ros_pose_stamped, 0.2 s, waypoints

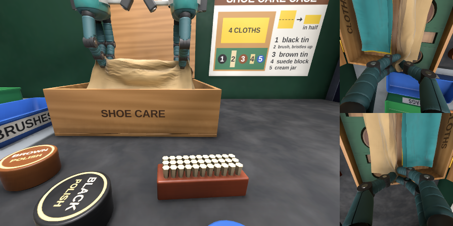R 535 -30 141, 14 0 -99, 99 0 14, 0, tips 0 -9 142, 12 9 144, -12 4 145. L 538 159 144, 14 0 -99, -99 -1 -14, 0, tips 0 10 142, 12 2 145, -12 -1 141. Base. Head 0 17. Camera 181 0 123, 96 0 -29, 0 -100 0
right_pose: {position: {x: 0.5351, y: -0.0295, z: 0.1408}, orientation: {x: 0.707, y: 0.704, z: 0.048, w: 0.048}}
right_gripper: {position: 0.0000}
right_thumb: {thumb_x: 0.0000, thumb_y: -0.0088, thumb_z: 0.1418}
right_index: {index_x: 0.0115, index_y: 0.0088, index_z: 0.1445}
right_middle: {middle_x: -0.0115, middle_y: 0.0044, middle_z: 0.1453}
left_pose: {position: {x: 0.5384, y: 0.1593, z: 0.1442}, orientation: {x: -0.708, y: 0.703, z: -0.052, w: 0.049}}
left_gripper: {position: 0.0000}
left_thumb: {thumb_x: 0.0000, thumb_y: 0.0103, thumb_z: 0.1425}
left_index: {index_x: 0.0115, index_y: 0.0016, index_z: 0.1452}
left_middle: {middle_x: -0.0115, middle_y: -0.0013, middle_z: 0.1413}
base: {forward: 0.0000, left: 0.0000, turn_left: 0.000}
head: {pan: 0.000, tilt: 0.299}

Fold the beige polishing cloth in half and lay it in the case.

right_pose: {position: {x: 0.5751, y: -0.0295, z: 0.1308}, orientation: {x: 0.706, y: 0.703, z: 0.060, w: 0.060}}
right_thumb: {thumb_x: 0.0000, thumb_y: 0.0123, thumb_z: 0.1291}
right_index: {index_x: 0.0115, index_y: -0.0085, index_z: 0.1358}
right_middle: {middle_x: -0.0115, middle_y: -0.0171, middle_z: 0.1331}
left_pose: {position: {x: 0.5784, y: 0.1593, z: 0.1242}, orientation: {x: -0.706, y: 0.701, z: -0.074, w: 0.071}}
left_thumb: {thumb_x: 0.0000, thumb_y: -0.0121, thumb_z: 0.1291}
left_index: {index_x: 0.0115, index_y: 0.0226, index_z: 0.1320}
left_middle: {middle_x: -0.0115, middle_y: 0.0085, middle_z: 0.1361}
base: {forward: 0.0000, left: 0.0004, turn_left: 0.001}
head: {pan: 0.002, tilt: 0.297}
